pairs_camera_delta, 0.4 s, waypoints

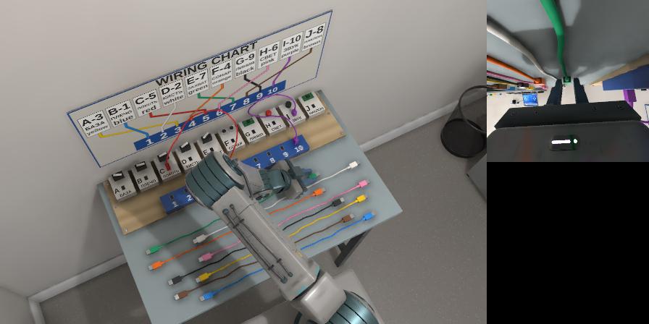R 202 44 1468, 73 -8 68, -45 -81 39, 22. Base. Camera 1358, 1 -43 -90

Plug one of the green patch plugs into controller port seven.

position x=+0 y=+0 z=+0 rotation rx=+0.0 ry=-0.1 rz=+0.0 grip=-22 | base forward=+0 left=+0 turn_left=+0.0
